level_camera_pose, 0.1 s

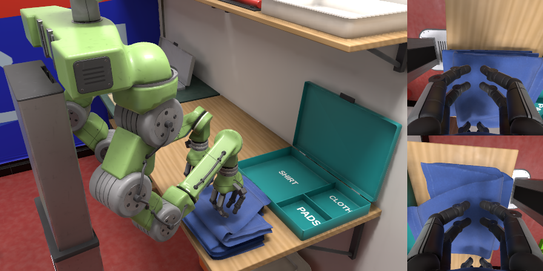R 68 799 944, 0 100 0, -85 1 -52, 16, tips 19 -16 147, 18 16 146, -18 16 147, -18 -16 146. L -22 799 1092, 0 100 0, 86 0 51, 16, tips 18 16 146, 18 -16 146, -18 -16 146, -18 16 147. Base. Camera 920, -1 48 87, 100 1 0
R517700486500600500415501448016t500500500i500500500m500500500r500500500 L495700523500600500586500551016t500500500i500500500m500500500r500500500 B500500500

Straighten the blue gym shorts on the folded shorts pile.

R515700484500600500415500448017m500500501r500500501 L493700522500600500586500551016t500501501i500499500m500499500
